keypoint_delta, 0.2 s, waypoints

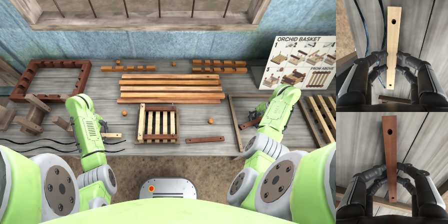R 480 784 359, 0 100 0, 40 0 -92, 15, tips 18 -16 146, 18 15 146, -18 16 146, -18 -16 146. L -345 780 280, 0 99 -12, 0 12 99, 15, tips 19 16 146, 18 -16 146, -18 -17 145, -18 15 146. Base. Head 0 62. Camera 1600, 0 88 47, 100 0 0

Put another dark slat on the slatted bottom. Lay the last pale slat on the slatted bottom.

R498492501507500486495500513t500524487i500464479m500464478r500537478 L501492501501499485501503515t500475487i500536479m500534480r500464479 B500500500 E500500
